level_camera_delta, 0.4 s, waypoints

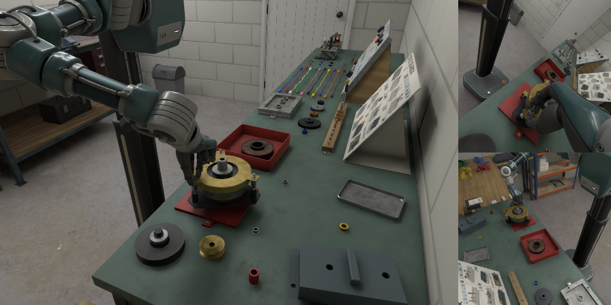R -93 410 596, 0 100 1, 22 -1 98, 12, tips 16 29 125, 25 57 126, 6 55 124, -10 42 56, -22 42 51. Base. Camera 534, -1 51 86, 100 2 0

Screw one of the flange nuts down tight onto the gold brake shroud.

R500501500499392500499t499506499i499507500m500504502r500498510l501497509 B500500500
